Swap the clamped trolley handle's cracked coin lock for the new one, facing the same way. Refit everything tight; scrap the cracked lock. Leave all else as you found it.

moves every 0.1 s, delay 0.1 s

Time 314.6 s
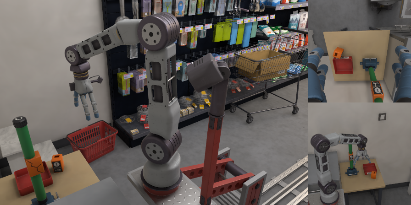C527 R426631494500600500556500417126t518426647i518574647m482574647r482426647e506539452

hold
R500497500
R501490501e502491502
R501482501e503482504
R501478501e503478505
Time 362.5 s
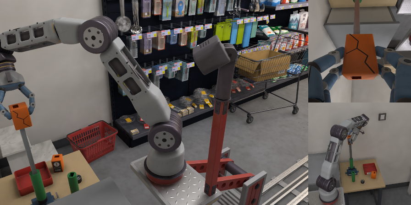C527 R383605442532582452583501556047t519470646i518532646m482532646r482469646e456543460

R503486507501494500500
R506496515503485502500
R510504523504476504500
R514512530505469506500
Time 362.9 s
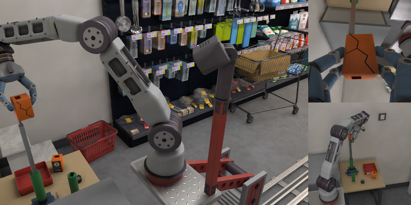C527 R385600448537584460573500569047t519470646i518532646m482532646r482469646e456543460

R516519535505465507500
R518525536505463508500
R518529535504462509500
R516532533502462509500
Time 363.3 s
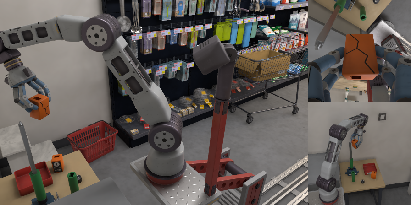C527 R392610463541590487528501596047t519470646i518532646m482532646r482469646e459541460

R515535532501463509500
R513539529500463510500
R512541526499463510500
R509544523497463509500
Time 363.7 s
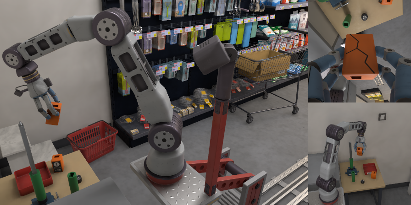C527 R398626477529596508472501596047t519470646i518532646m482532646r482469646e468536459

R506545520496463508500
R502546517495463508500
R499547515493463507500
R495547515492463506500
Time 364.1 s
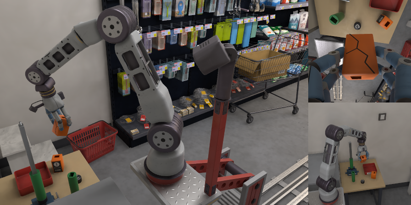C527 R399646486511599512425500566047t519470646i518532646m482532646r482469646e472534461

R491545515492463505500
R489539516493467503500
R489532516494473502500
R491522514496483501500
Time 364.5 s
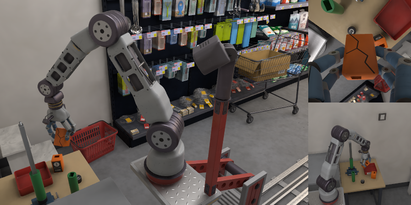C527 R395665493501600503402500521047t519470646i518532646m482532646r482469646e464539468

R493514511498491501500
R492511508499495502500
R488511507501494503500
R480513502503486506500
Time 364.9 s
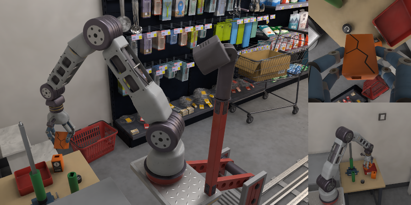C527 R391672497498600500400498507047t519470646i518532646m482532646r482469646e458544473

R472515497505477510500
R469516493508470513500
R468515491510467515500
R468514488512466514500
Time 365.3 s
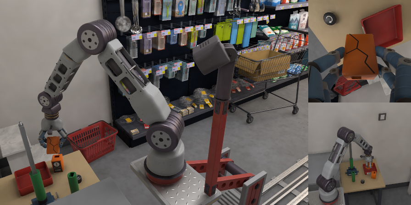C527 R379679496482598506406484469047t519470646i518532646m482532646r482469646e452547473

R469515488514466513500
R470517487515467513500
R472518487515469512500
R478516488514474509500
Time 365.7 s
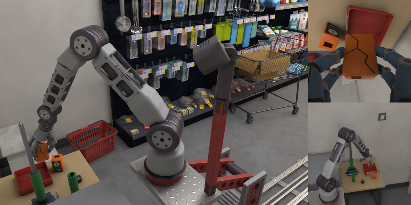C527 R365686491459590511437480425047t519470646i518532646m482532646r482469646e446552470

R484513492512481506500
R486512493510484505500
R486516493510484504500
R485523493511484503500
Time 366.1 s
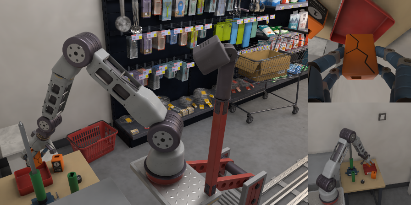C527 R357692487447584512464490407047t519470646i518532646m482532646r482469646e439558469

R487531494510486502500
R492536496505492501500
R497536498502497500500
R500531499
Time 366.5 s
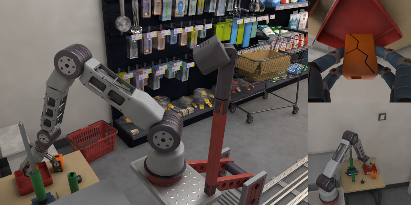C527 R352706485443582512480500402047t519470646i518532646m482532646r482469646e429568469

R500523500
R500514500
R500508500
hold
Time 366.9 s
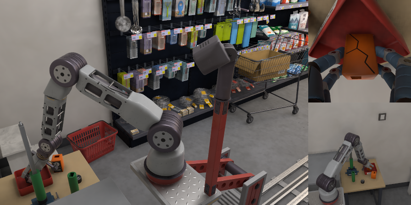C527 R352715485443582512480501402047t519470646i518532646m482532646r482469646e424577470

hold
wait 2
R501500500
R501502500
R500504500
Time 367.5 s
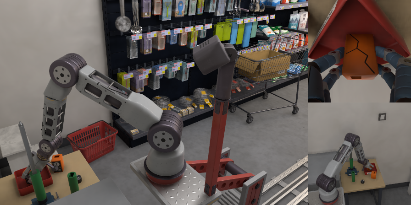C527 R352716485443582512480501402047t519470646i518532646m482532646r482469646e423577470

R500500500
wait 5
Rt500526491i500460484m500461484r500538485
R500501500t500510497i500484496m500484496r500516496
Rt500499500i500500501m500500501r500500501
Ri500501500m500501500r500500501
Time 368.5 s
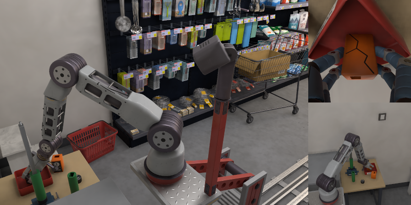C527 R352716485443582512480501402049t519468646i518533646m482533646r482467646e423577470

Rr500501500
R501500500t500501500i500501500m500501500r500501500
R505494499t500498500i500502500m500502500r500499499
R510486497t500494500i500506500m500506500r500494499
R516476496t500490500i500510500m500510500r500489499
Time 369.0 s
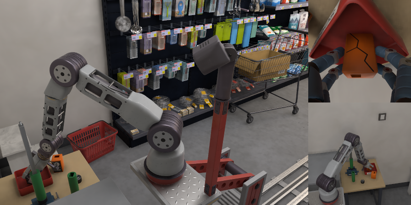C527 R354715485444582512480501402054t519466646i518536647m482535646r482466646e424576470

R522470497500499500500i500508500m500508500r500491500
R527470502500496500500i500504500
R530474510500494500500m500501500
R535480521499490500500
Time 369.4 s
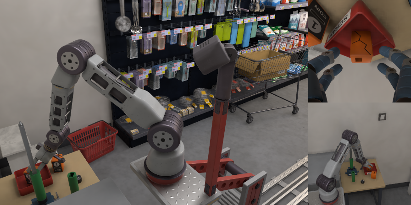C527 R364702485443581510484501401071t519457646i518544647m482544646r482456646e433564470

R538487531499487500500
R538496538500486500500
R535504539500486500500
R528508534500487500500
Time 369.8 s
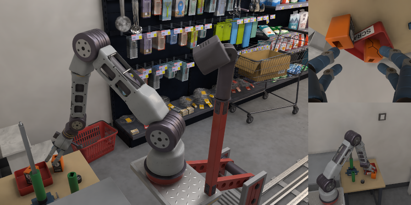C527 R380698498442581499502500400071t519456646i518544647m482544646r482456646e444557483

R519509526500489500500
R508510516500493500500
R501509508500497499500
R499506502
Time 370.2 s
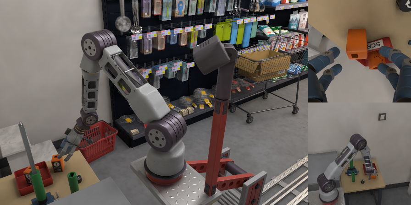C527 R386702508442581491516500401071t519456646i518544647m482544646r482456646e448560497

R499502501
hold
hold
R493508501500499500500
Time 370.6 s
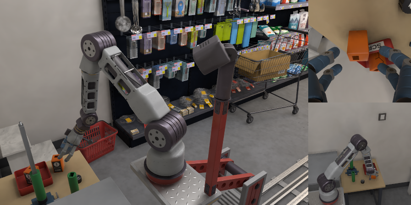C527 R386703509443581491516500401071t519456646i518544647m482544646r482456646e447562498

R487518501500498500500
R482525499
R480527498t500502500i500498500m500498500r500502500
R483523497t500506500i500495500m500495500r500506500
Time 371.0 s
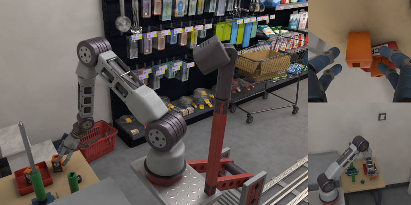C527 R380711508443582490518500402071t519456646i518544647m482544646r482456646e442568499

R489515498t500509500i500491500m500491500r500509500
R495507500t500510500i500489500m500489500r500511500
R499503500t500511500i500489500m500488500r500511500
Rt500507500m500493500
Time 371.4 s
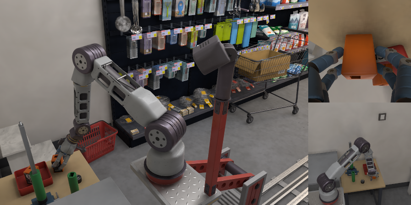C527 R376717508443582490518500402052t519466646i518534647m482534647r482466646e436575500

Rt500511497i500482495m500483496r500517496
Rt500524492i500463486m500464486r500535487
Rt500534486i500451476m500452476r500547477
R500498500i500453477m500453477
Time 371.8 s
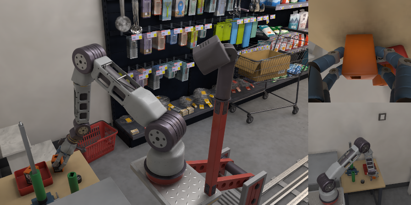C527 R376717508443582490518500402048t519468646i518532646m482532646r482468646e436575500

R500492500m500454478
R500484500
R500478500500501500500
R501475499500503500500
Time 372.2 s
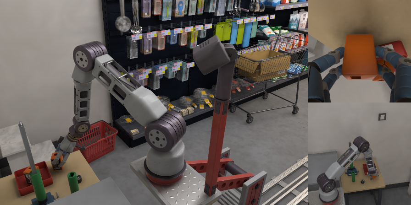C527 R376712508443581490518500402047t519469646i518532646m482532646r482469646e438572499

R501475498499510498500
R502476498498518495500
R503477496496527492500
R504477495494534490500
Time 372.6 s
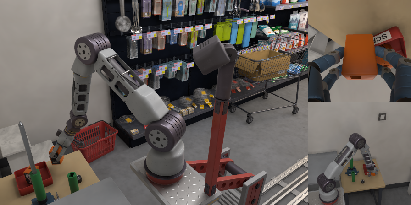C527 R377702507446584499497498400047t519469646i518532646m482532646r482469646e442563492

R505478495493538490500
R506480495492537492500
R505486495493526495500
R502492498497514498500
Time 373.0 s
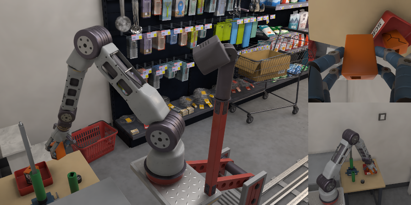C527 R379693506462591514446491416047t519469646i518532646m482532646r482469646e446554480

R501496499499508499500
R501496499500507500500
R502496499500507500500
R502497499500507500500
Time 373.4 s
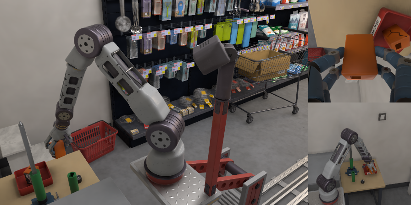C527 R380691505465592517435489424047t519469646i518532646m482532646r482469646e448552478

R502497498500507500500
R501496498499507500500
R501496498499508499500
R502497499499508499500
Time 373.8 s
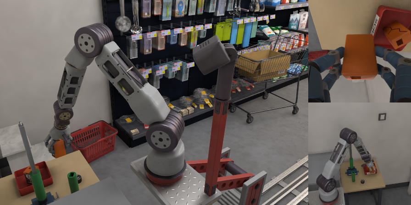C527 R381690505468593519427489432047t519469646i518532646m482532646r482469646e448551476

R502496499499507500500
R504492498497516499500
R506486495494531498500
R509482492491541498500
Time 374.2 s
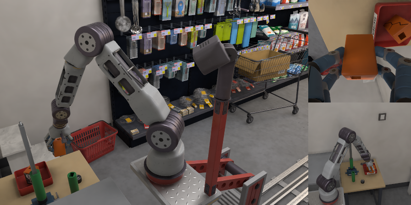C527 R382687504474594522414488450047t519469646i518532646m482532646r482469646e449550474

R511481492489544498500
R511481493487545498500
R511482493486545497500
R511482493485542496500
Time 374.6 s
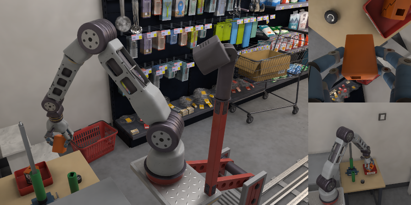C527 R388679500491598517402488516047t519469646i518532646m482532646r482469646e453546471

R511483492486536497500
R509485493490525498500
R507487494495513499500
R505486494498507499500
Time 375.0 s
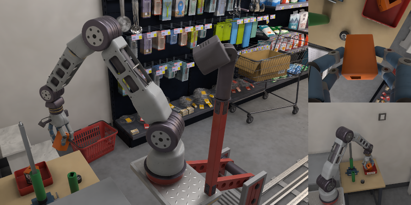C527 R392672497500600501420499560047t519469646i518532646m482532646r482469646e457544473

R503484493500505499500
R502478490502509498500
R503470485504517496500
R503461480505525494500
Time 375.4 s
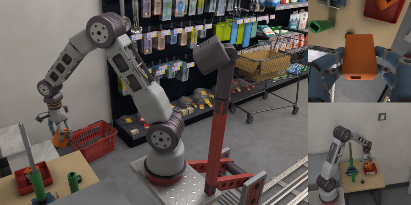C527 R394664493502600502429500570047t519469646i518532646m482532646r482469646e461541470

R502454477506529492500
R502449474505531491500
R501448472504532490500
R500448471503532489500
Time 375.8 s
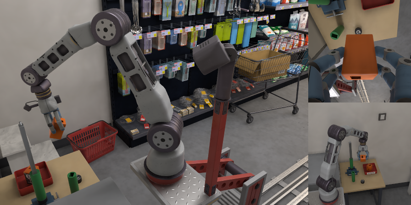C527 R395643482516598506466500594047t519469646i518532646m482532646r482469646e467537463

R498450470501532489500
R496450469499533489500
R494451468498533489500
R491453467497532489500
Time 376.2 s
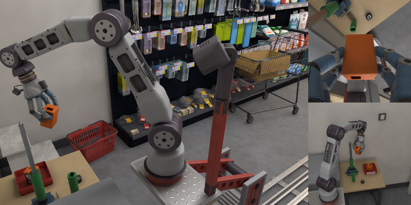C527 R395621468533594495514500599047t519469646i518532646m482532646r482469646e466537459

R488455466496532490500
R485460466495532490500
R483465467493532491500
R482475471493530492500
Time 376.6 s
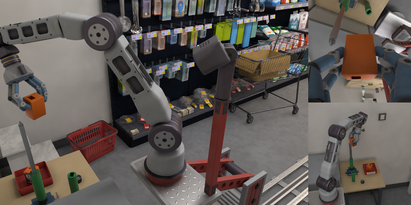C527 R390602453539588473558500581047t519469646i518532646m482532646r482469646e461540459

R484485476493526494500
R487496483494518496500
R491503491496510499500
R495505496498504500500
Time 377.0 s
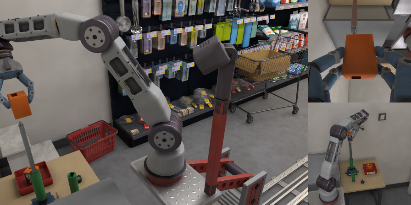C527 R384596443533582453582500558047t519469646i518532646m482532646r482469646e457542460

R499502499
hold
hold
R500501500
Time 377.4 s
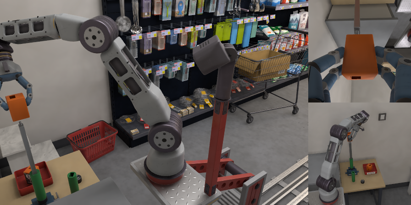C527 R383598442532582452583501556047t519469646i518532646m482532646r482469646e457542460

R500506500
R501513500500501501500
R501516500
R501515500
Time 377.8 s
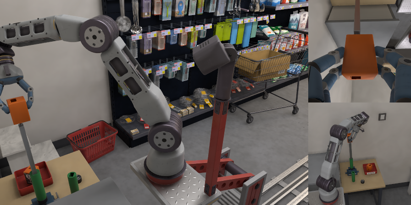C527 R383602442531582452583501556047t519469646i518532646m482532646r482469646e457542460

R500515500
R500513500
R500508500
R500503500
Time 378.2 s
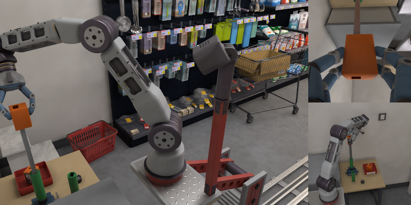C527 R383608442531582452583501556047t519469646i518532646m482532646r482469646e457542460

hold
hold
R500512500
R500526500
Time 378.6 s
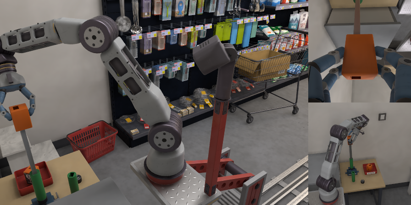C527 R383608442531582452583501556047t519469646i518532646m482532646r482469646e457542460

R500538500
R500544500
R500549500
R500550500
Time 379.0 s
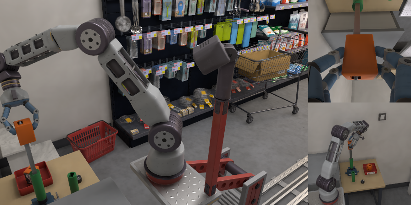C527 R383626442531582452583501556047t519469646i518532646m482532646r482469646e454544461

R500551500
R500550500
R500545501
R500539501
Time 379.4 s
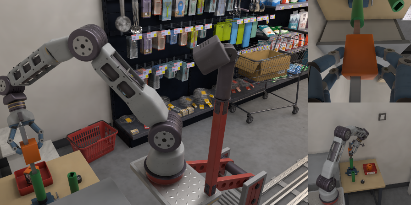C527 R383648443531582452583501556047t519469646i518532646m482532646r482469646e447550462

R499530501
R499522500t500525491i500463486m500464486r500536486
R500513500t500509498i500486497m500487497r500513497
R500508500t500499500i500500501m500500501r500500501
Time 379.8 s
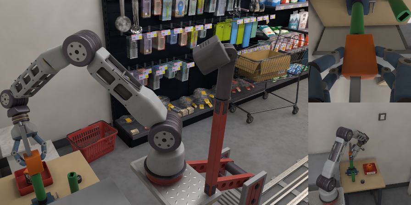C527 R383660443531582452583501556047t519469646i518532646m482532646r482469646e441554463

Ri500501500m500501500r500499500
hold
Rt500499500
Rt500498500i500502500m500502500r500498500
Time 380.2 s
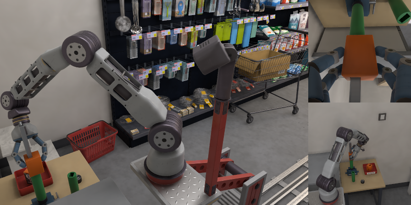C527 R383661443531582452583501556052t519467646i518535646m482534646r482466646e440555463

Rt500493500i500506500m500506500r500494500
Rt500490500i500511500m500511500r500489500
R497500504i500508500m500508500r500491500
R493500511i500504500r500495500
R488500518
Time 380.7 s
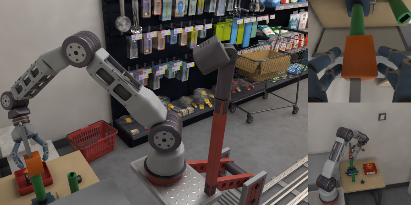C527 R382661443531582452583501556070t519457646i518543646m482543646r482457646e440555463

R485500523
R487500526501498501500
R494500525503494502500
R507501526505489504500
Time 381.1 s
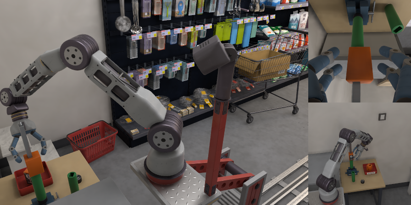C527 R377662453531582452582502557072t519456646i518544646m482544646r482456646e437560468

R519503529508484506500t500501500m500499500r500501500
R532504530509481508500t500504500i500496500m500496500r500504500
R542507528509480509500t500506500i500495500m500495500r500505500
R548509522509479510500i500495500m500495500r500505500
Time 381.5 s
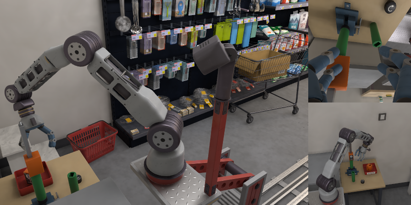C527 R384663466532589468568502573070t519457646i518543646m482543646r482457646e442555469

R549512512508478511500t500505500i500495500m500495500r500505500
R545514501507478512500t500501500i500498500m500498500r500502500
R537516492507478512500t500511499i500484498m500485498r500515498
R529521483505478512500t500501500i500499500m500499500r500501500
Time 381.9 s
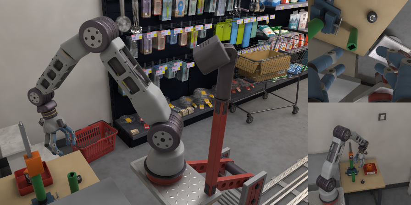C527 R405668472523596488541502591059t519463646i518538646m482537646r482463646e457542465

R522526477504478512500t500506500i500491499m500491499r500509499
R514529476503481512500t500497501i500505501m500505501r500495501
R507529479501484510500
R503526487500488507500m500505501r500495501
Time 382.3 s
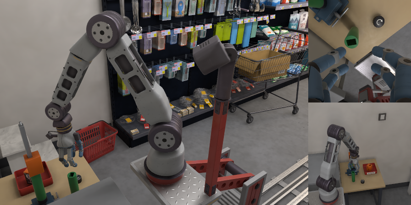C527 R414679464507600500510500600046t519468646i518530646m482530646r482470646e463538458

R500519494500494504500
R500511498500498502500
R500505499
hold
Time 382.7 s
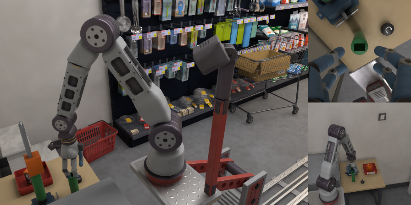C527 R415688460500600500498500600053t519466647i518535647m482535647r482465647e459541457

hold
R500501500
R500510500
R500521500
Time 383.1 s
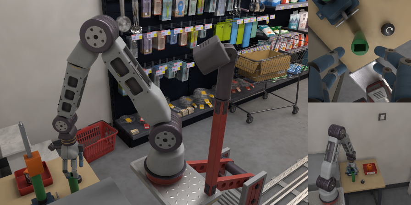C527 R415689460500600500498500600053t519466647i518535647m482535647r482465647e458541457

R500530500500499500500
R500533500t500502500i500498500m500498500r500502500
R500527500t500505500i500495500m500495500r500505500
R500518500t500509500i500491500m500491500r500509500
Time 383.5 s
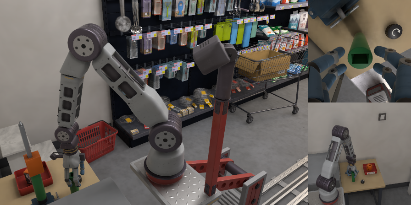C527 R415702460500600500497500600052t519466647i518534647m482534647r482466647e448548458

R500509501t500510500i500489500m500489500r500511500
Rt500511500i500488500m500488500r500512500
R500500500t500511500i500488500m500488500r500512500
Rt500512496i500482494m500485495r500515495
